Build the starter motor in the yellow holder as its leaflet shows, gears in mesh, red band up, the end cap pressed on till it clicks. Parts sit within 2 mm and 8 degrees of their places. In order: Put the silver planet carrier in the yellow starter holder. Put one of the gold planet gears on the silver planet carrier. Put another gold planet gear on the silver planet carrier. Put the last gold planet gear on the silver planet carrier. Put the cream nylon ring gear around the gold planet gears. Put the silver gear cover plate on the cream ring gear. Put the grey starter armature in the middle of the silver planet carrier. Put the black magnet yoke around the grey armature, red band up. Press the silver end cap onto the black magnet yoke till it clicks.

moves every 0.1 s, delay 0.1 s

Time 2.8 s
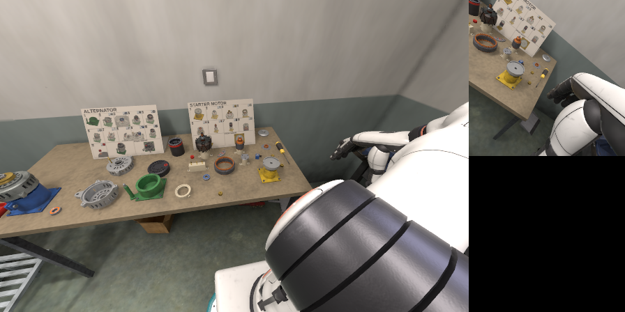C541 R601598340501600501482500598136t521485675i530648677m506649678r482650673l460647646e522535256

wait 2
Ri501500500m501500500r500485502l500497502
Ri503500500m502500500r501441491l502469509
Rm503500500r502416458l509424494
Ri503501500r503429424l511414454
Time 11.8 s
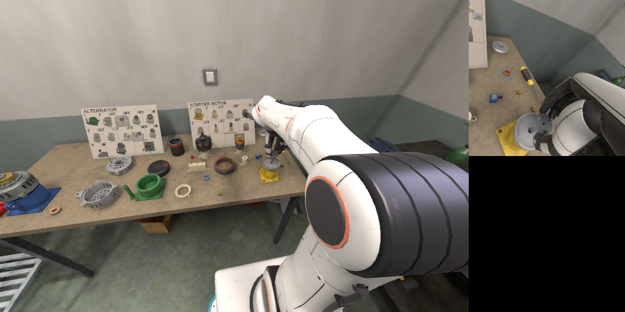C541 R548621394500600501574500567039t521536677i534596678m509596677r486560579l469559572e534534267

hold
hold
Rt502511498r500501500
R500500500
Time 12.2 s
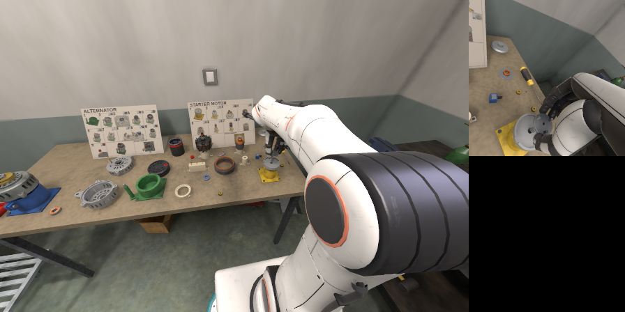C541 R548621394500600501574500567039t522536677i534596678m509596677r486560580l469559572e534534267

hold
hold
hold
R501502499
R501507500
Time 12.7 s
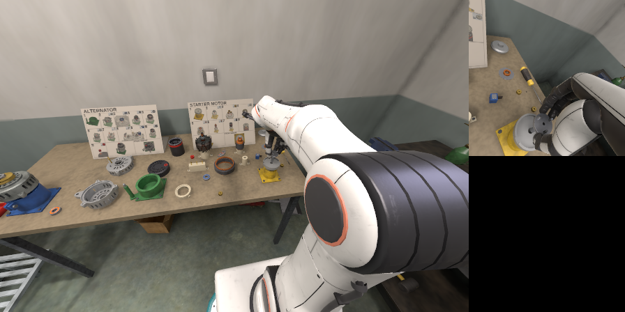C541 R548622395500600501574500567039t522536677i534597678m509596677r486561580l469559572e534534268

R501513500
R500516499
R500517499
R500517499
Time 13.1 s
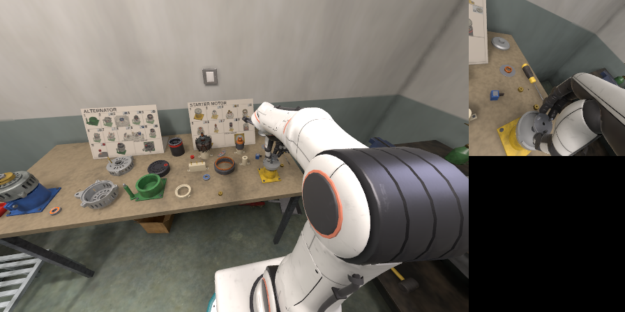C541 R548630395500600500574500567039t522536677i534597678m509596677r486561580l469559572e533534270

R500514499
R500510499
hold
hold
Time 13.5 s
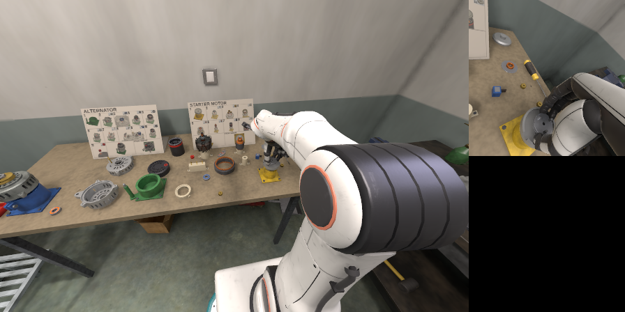C541 R548634395500600500574500567039t522536677i534597678m509596677r486561580l469559572e533534271

hold
R501499500
Rt501508498i499494499m500497499
Rt500503500i500498500m500499500
R500498499t500499500i500501500m500501500
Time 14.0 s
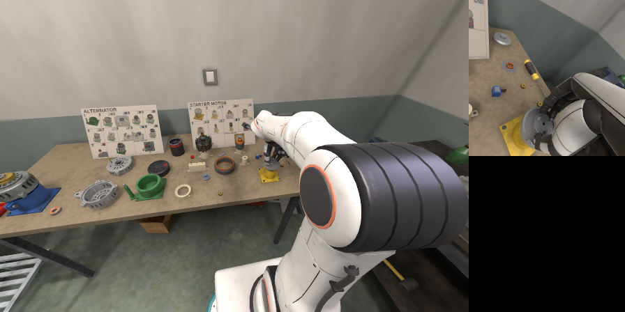C541 R549634395500600500574500567040t522535677i534597679m509596677r486561580l469559572e533534271

R500497499t500499500i500501500m500502500
R500496499t500498500i500502500m500502500
R500491499t500497500i500504500m500503500r500499501l500499501
R500486499t500496500i500505500m500504500r500500505l501498505
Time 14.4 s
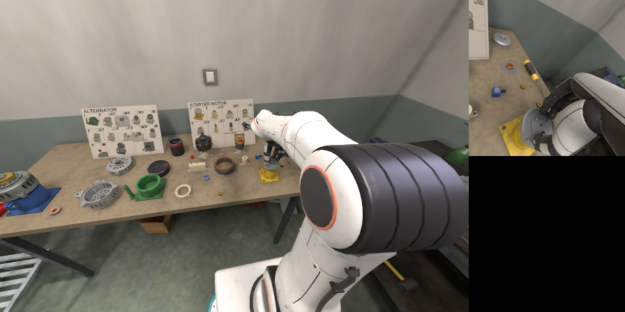C541 R548632395500600501574500567043t522534677i534599679m509598678r486561580l469559572e533534271

R501482499m500504500r500498505l500498504
R501483500r500496506l501498508
R500489500i500500499r500498508l500499505
Rt499500500l500500504
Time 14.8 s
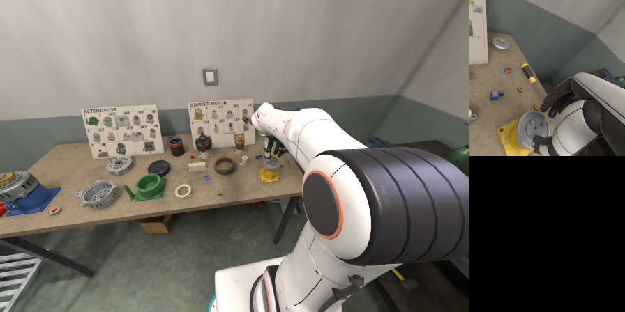C541 R548625395500600501574500567051t522530677i534603678m509602678r486557588l469556580e534534269

Rr500501505l501500502
Rr500500503l501500502
hold
Rt500495501i499507502m500495497l500500501
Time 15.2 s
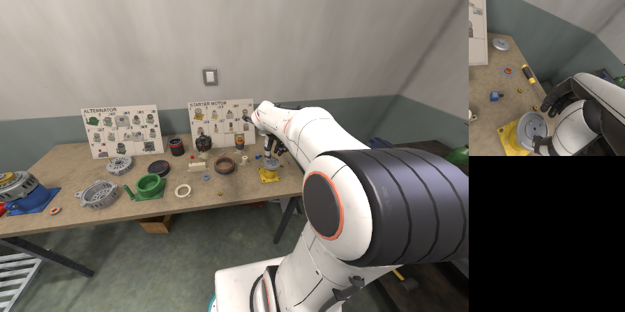C541 R548625395500600501574500567051t521530677i534603678m509602678r486557593l470556583e534534269

Rt500481502i496518503m498476482
Rt500470502i492534502m499463456l500500501
Rt500462498i491532499m500467444
Rt501473496i492525495m502484454l501499501
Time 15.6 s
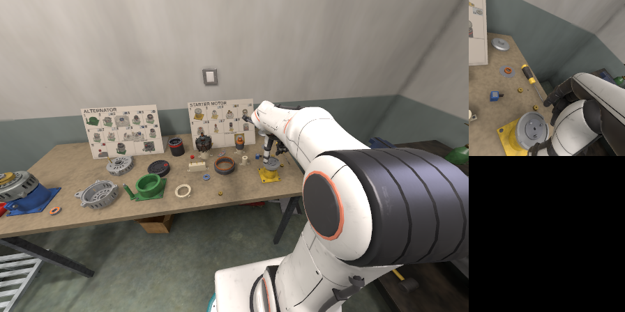C541 R548625395500600501574500567080t521500679i526636680m508565634r486557594l469556584e534534269

Rt500485496m501496476
Rm501499491
Rm500501494
hold
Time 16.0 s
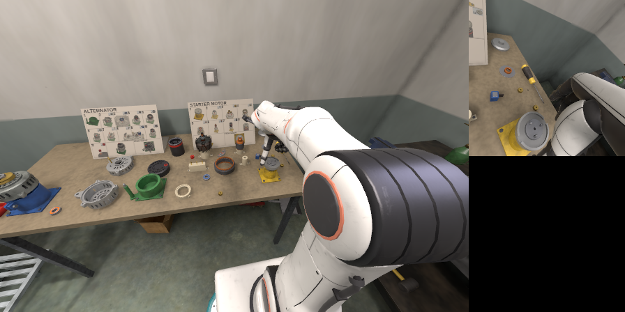C541 R548625395500600501574500567098t521485675i522648676m509561607r486557594l470555584e534534269

Rt501504501i500499500
R495498496t500513502i499494502
R488497493499498501500t500518502i499490502
R475495487498496502500i500486501
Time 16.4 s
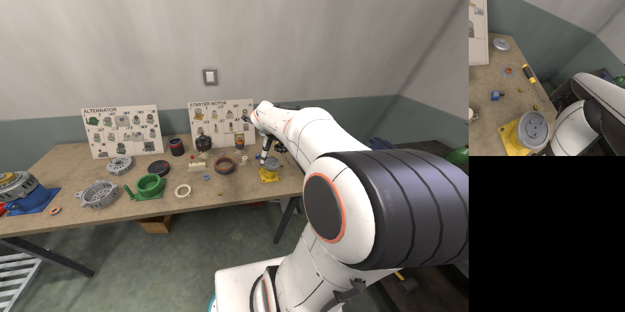C541 R546625393499600500574500568084t521497677i521642678m509562606r486557594l470555584e534534267

R463494482498495502500t500511500i500488500
R457497478498494502500t500510499i500491499
R455506477497493503500t500511500i500490500
R455514477496493503500t500512500i500488500
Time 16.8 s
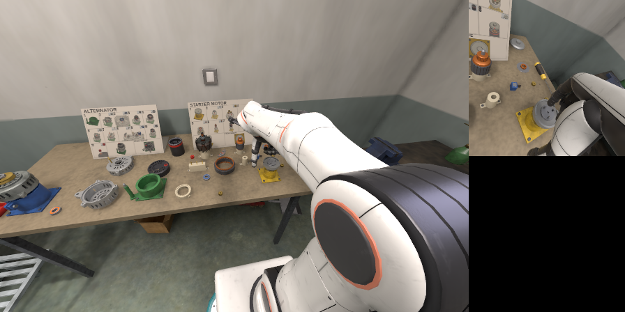C541 R528625385497600497567504574062t521511676i521627678m509562606r486557594l470555584e534534261

R456518478496494503500t500510497i500488500
R456521478496494503500t500509494i500488496
R456522478496493504500t500509487i500488488
R456522478496493504500t501508484i501488480
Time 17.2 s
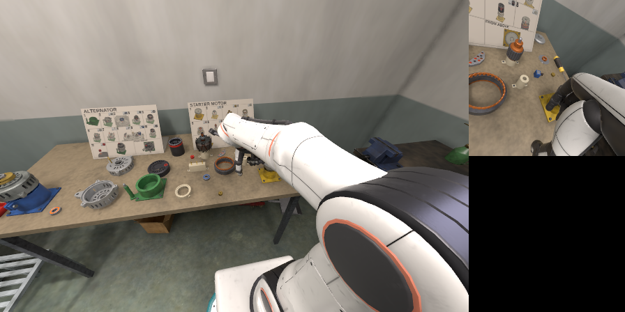C541 R507634374494599491559510580036t521527667i521607670m509562606r486557594l470555584e535534260

R456521478497494504500t500503492i502490483
R456521478497494504500t502505491i502490491
R459520480497494504500t502509494i501497498
R466516483497495503500t501505495i500496500
